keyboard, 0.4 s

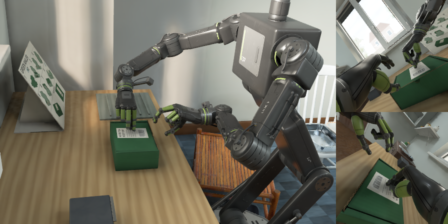R -94 646 1222, 6 95 -30, 18 -31 -93, 0, tips 16 50 119, 27 51 126, 5 43 119, -10 42 60, -22 40 54. L 23 603 1170, -75 64 -16, 63 77 12, 56, tips 15 -11 125, 24 -82 125, 6 -82 125, -10 -40 66, -22 -39 60. Base. Camera 739, 3 42 91, 100 -7 0

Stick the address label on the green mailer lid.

R> d6 f10 w1 thumb -1 0 0 little 0 0 1 L> a2 r18 s73 e2 j2 x1
